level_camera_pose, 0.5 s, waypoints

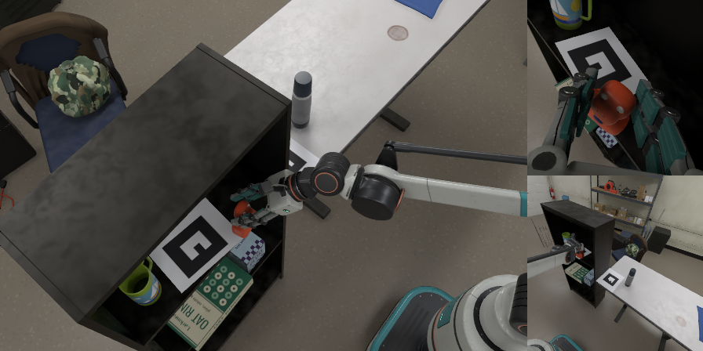R -73 1018 432, -76 65 -4, -5 0 100, 50. Camera 2138, -2 89 46, 100 2 0
R482755358424565496495500600050

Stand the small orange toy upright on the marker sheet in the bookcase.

R453756351424564492490500599041
